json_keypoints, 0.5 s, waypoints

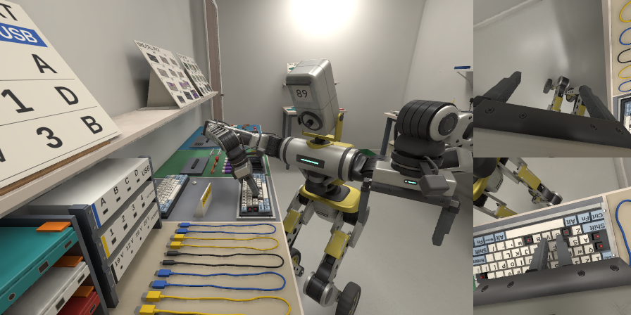R 334 -84 847, -30 32 -90, 73 68 0, 17. L 400 340 954, 0 0 -100, 19 -98 0, 110. Base. Camera 865 384 1239, -64 -68 -35, -72 69 -4
{"right": {"points": [369.8, -122.8, 955.2, 321.0, -96.9, 847.2, 347.7, -71.9, 847.2]}, "left": {"points": [400.3, 340.5, 1073.6, 412.6, 276.2, 953.8, 387.3, 403.7, 953.3]}, "base": [0.0, 0.0, 0.000]}

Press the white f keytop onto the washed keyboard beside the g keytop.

{"right": {"points": [369.6, -123.3, 961.2, 315.3, -102.5, 853.1, 353.0, -67.4, 853.2]}, "left": {"points": [400.3, 340.6, 1073.4, 412.6, 276.4, 953.6, 387.3, 403.9, 953.1]}, "base": [0.0, 0.0, 0.001]}
